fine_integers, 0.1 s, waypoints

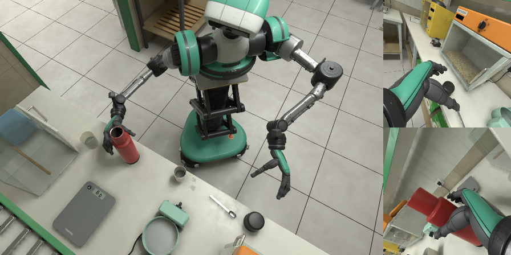R 338 -555 157, 89 45 0, 45 -89 -2, 96, tips 15 -11 123, 21 104 125, 3 104 125, -13 105 122, -28 104 103. L 662 -47 196, 46 -73 -51, -85 -53 0, 96, tips 15 10 124, 21 -103 125, 4 -103 126, -13 -104 121, -28 -103 103. Camera 816 -366 1022, -48 12 -87, 24 97 0
33768,-55490,15679,-19609,-4541,-19476,9600,1522,-1076,12349,2101,10360,12495,343,10378,12538,-1290,10492,12197,-2773,10376,10254,66161,-4680,19646,20833,-11556,11855,9600,1493,963,12382,2092,-10341,12501,392,-10342,12564,-1265,-10415,12146,-2803,-10251,10322

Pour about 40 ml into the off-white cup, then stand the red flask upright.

28800,-57904,19042,-19623,-4569,-19462,9600,1500,-1068,12376,2098,10361,12559,349,10398,12535,-1306,10512,12192,-2773,10476,10254,66155,-4698,19634,20836,-11553,11856,9600,1497,965,12394,2096,-10353,12506,390,-10323,12566,-1271,-10419,12142,-2809,-10364,10206
